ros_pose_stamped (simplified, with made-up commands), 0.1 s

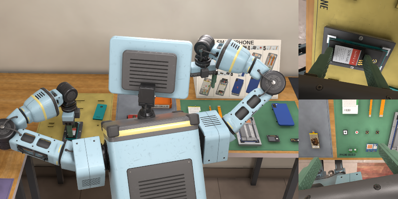R 329 -281 244, 0 0 -100, 0 -100 0, 110. L 395 287 43, -2 0 -100, 97 -23 -2, 58. Base. Camera -1095 317 1370, 76 -20 -62, -24 -97 2
right_pose: {position: {x: 0.3286, y: -0.2808, z: 0.2438}, orientation: {x: 1.000, y: 0.000, z: 0.000, w: 0.000}}
right_gripper: {position: 0.1100}
left_pose: {position: {x: 0.3952, y: 0.2870, z: 0.0433}, orientation: {x: -0.785, y: -0.619, z: 0.007, w: 0.005}}
left_gripper: {position: 0.0575}
base: {forward: 0.0000, left: 0.0000, turn_left: 0.000}

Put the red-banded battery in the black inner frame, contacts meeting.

right_pose: {position: {x: 0.3287, y: -0.2808, z: 0.2438}, orientation: {x: 1.000, y: 0.000, z: 0.000, w: 0.000}}
left_pose: {position: {x: 0.3951, y: 0.2871, z: 0.0453}, orientation: {x: -0.785, y: -0.619, z: 0.007, w: 0.000}}
base: {forward: -0.0002, left: 0.0001, turn_left: 0.000}
